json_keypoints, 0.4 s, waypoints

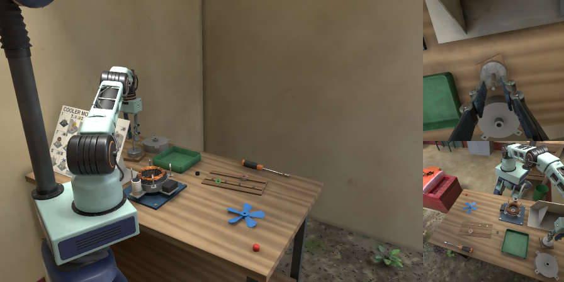R 376 602 121, 0 0 -100, -50 87 0, 32. Base. Camera -184 -870 742, 52 76 -39, 82 -57 0
{"arm": {"points": [375.9, 602.3, 241.0, 389.1, 579.5, 121.0, 363.3, 624.7, 120.9]}, "base": [0.0, 0.0, 0.000]}

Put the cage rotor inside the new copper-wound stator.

{"arm": {"points": [375.4, 602.0, 210.5, 388.8, 579.4, 90.6, 363.0, 624.6, 90.5]}, "base": [-0.1, 0.0, 0.000]}
